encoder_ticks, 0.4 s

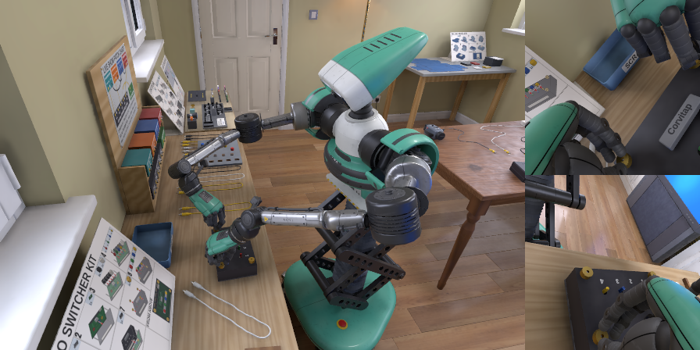R joints 91 17 -84 52 118 -91 -98, 556 -52 82, 0 0 -100, -66 75 0, 5, tips 15 37 124, 24 57 125, 6 57 125, -10 40 66, -21 39 59. L joints 117 44 -122 102 74 -35 37, 575 114 81, 0 0 -100, -85 52 0, 5, tips 15 -37 124, 24 -56 125, 6 -59 126, -10 -40 66, -21 -39 59. Torso joints 189. Base. Camera 713 768 805, -31 -78 -54, -93 37 1
3084,2244,1087,2635,3386,1011,930,5,15,37,124,24,57,125,6,57,125,-10,40,66,-21,39,59,3375,2554,663,3210,2892,1651,2466,5,15,-37,124,24,-56,125,6,-59,126,-10,-40,66,-21,-39,59,189,0,0,2048

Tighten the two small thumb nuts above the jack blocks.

3083,2245,1087,2635,3386,1012,929,5,15,37,124,23,57,125,7,56,125,-10,41,66,-21,39,59,3357,2457,695,3241,2677,1334,3100,5,15,-37,124,24,-57,125,6,-57,125,-10,-40,66,-21,-39,59,190,0,0,2048
